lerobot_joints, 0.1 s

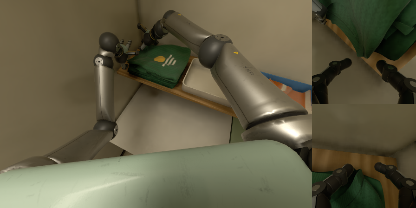R joints 87 4 -88 31 -40 10 139, 874 11 1223, 57 51 -65, 82 -45 36, 35, tips 0 -27 145, 23 102 129, 0 25 147, -23 103 129. L joints 34 -6 -6 99 -23 -96 21, 709 108 1227, 62 -8 -78, -77 15 -62, 41, tips 0 30 145, 23 -102 129, 0 -29 146, -23 -103 129. Torso joints 942. Base. Head -6 59. Camera 125 -7 1653, 51 -6 -86, -11 -99 0
{"right_j1.pos": 87.0, "right_j2.pos": 4.5, "right_j3.pos": -88.2, "right_j4.pos": 30.7, "right_j5.pos": -39.8, "right_j6.pos": 9.9, "right_j7.pos": 138.9, "right_grip.pos": 28, "right_thumb_x.pos": 0.0, "right_thumb_y.pos": -27.3, "right_thumb_z.pos": 145.2, "right_index_x.pos": 23.0, "right_index_y.pos": 102.4, "right_index_z.pos": 128.9, "right_middle_x.pos": 0.0, "right_middle_y.pos": 25.5, "right_middle_z.pos": 146.6, "right_ring_x.pos": -23.0, "right_ring_y.pos": 102.9, "right_ring_z.pos": 129.0, "left_j1.pos": 34.3, "left_j2.pos": -6.4, "left_j3.pos": -6.4, "left_j4.pos": 99.2, "left_j5.pos": -23.2, "left_j6.pos": -95.7, "left_j7.pos": 20.6, "left_grip.pos": 33, "left_thumb_x.pos": 0.0, "left_thumb_y.pos": 30.2, "left_thumb_z.pos": 145.0, "left_index_x.pos": 23.0, "left_index_y.pos": -102.3, "left_index_z.pos": 129.3, "left_middle_x.pos": 0.0, "left_middle_y.pos": -28.5, "left_middle_z.pos": 146.4, "left_ring_x.pos": -23.0, "left_ring_y.pos": -102.8, "left_ring_z.pos": 129.0, "t1.pos": 941.7, "forward.pos": 0.0, "left.pos": 0.0, "turn_left.pos": 0.0, "pan.pos": -6.3, "tilt.pos": 58.8}

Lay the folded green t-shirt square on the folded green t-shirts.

{"right_j1.pos": 87.1, "right_j2.pos": 4.2, "right_j3.pos": -88.3, "right_j4.pos": 30.2, "right_j5.pos": -39.9, "right_j6.pos": 10.2, "right_j7.pos": 138.9, "right_grip.pos": 27, "right_thumb_x.pos": 0.0, "right_thumb_y.pos": -27.2, "right_thumb_z.pos": 145.3, "right_index_x.pos": 23.0, "right_index_y.pos": 102.7, "right_index_z.pos": 128.6, "right_middle_x.pos": 0.0, "right_middle_y.pos": 24.9, "right_middle_z.pos": 147.2, "right_ring_x.pos": -23.0, "right_ring_y.pos": 102.1, "right_ring_z.pos": 129.5, "left_j1.pos": 34.1, "left_j2.pos": -6.4, "left_j3.pos": -6.3, "left_j4.pos": 99.5, "left_j5.pos": -23.2, "left_j6.pos": -95.9, "left_j7.pos": 20.6, "left_grip.pos": 32, "left_thumb_x.pos": 0.0, "left_thumb_y.pos": 30.5, "left_thumb_z.pos": 144.8, "left_index_x.pos": 23.0, "left_index_y.pos": -102.5, "left_index_z.pos": 129.6, "left_middle_x.pos": 0.0, "left_middle_y.pos": -28.4, "left_middle_z.pos": 146.4, "left_ring_x.pos": -23.0, "left_ring_y.pos": -102.0, "left_ring_z.pos": 128.7, "t1.pos": 941.7, "forward.pos": 0.1, "left.pos": 0.0, "turn_left.pos": 0.0, "pan.pos": -6.3, "tilt.pos": 58.8}
